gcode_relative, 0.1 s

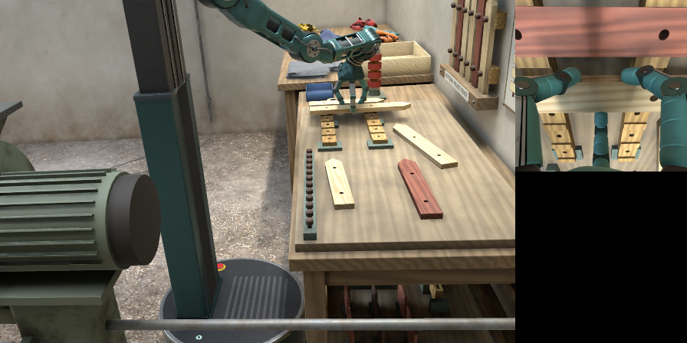R 455 355 848, 2 0 -100, 87 -49 1, 60, tips 0 -35 152, 30 17 152, -38 22 153. Base. Camera 347 -1400 1401, -13 90 -42, 99 11 -9

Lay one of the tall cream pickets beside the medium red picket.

G91 G1 X0.0 Y0.8 Z-5.3 A3.1 B-0.2 C0.0 S45.1
